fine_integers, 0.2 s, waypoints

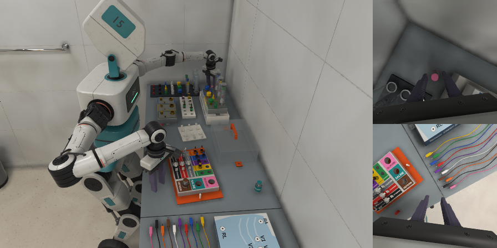R 340 -379 169, 0 0 -100, -43 -90 0, 39. L 499 698 51, 11 13 -99, 76 -65 0, 48. Base. Camera 534 -1110 994, -10 81 -58, 99 13 2
34037,-37885,16896,30644,-6881,-31,3877,49883,69759,5139,-27789,-12772,-2389,4793,0,0,0

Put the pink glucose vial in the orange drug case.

34039,-37910,16883,30645,-6884,-30,3877,49897,69718,4337,-27794,-12779,-2414,4793,3,-1,0
